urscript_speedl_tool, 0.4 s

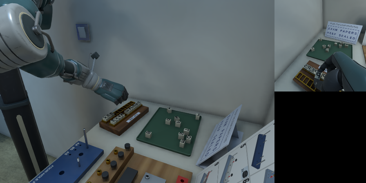R -75 338 679, 22 79 57, 93 1 -36, 6, tips 15 32 124, 16 61 125, 7 45 63, -10 42 56, -22 41 51. Base. Camera 439, -1 41 91, 100 2 0

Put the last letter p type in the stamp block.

speedl(in_tool([-0.100, -0.038, 0.004, -0.21, -0.19, 0.33]), a=5)
rq_move(255)
set_thumb([0.000, 0.000, 0.000])
set_index([0.000, 0.000, 0.000])
set_middle([0.000, 0.000, 0.000])
set_ring([0.000, 0.000, 0.000])
set_little([0.000, 0.000, 0.000])
set_base([0.000, 0.000, 0.000])
